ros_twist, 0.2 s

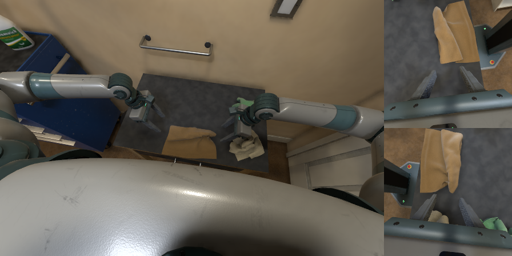R 396 -104 836, -2 33 -94, 100 -1 -3, 70. L 398 213 846, -1 -33 -94, -100 2 0, 73. Base. Camera 114 10 1470, 41 6 -91, 15 -99 0

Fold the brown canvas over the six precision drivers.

right_twist: {linear: {x: -0.130, y: 0.083, z: -0.016}, angular: {x: -0.43, y: -0.06, z: 0.14}}
right_gripper: {position: 0.051}
left_twist: {linear: {x: -0.112, y: -0.080, z: -0.026}, angular: {x: 0.40, y: -0.02, z: 0.05}}
left_gripper: {position: 0.058}
cmd_vel: {linear: {x: 0.000, y: 0.000}, angular: {z: 0.00}}
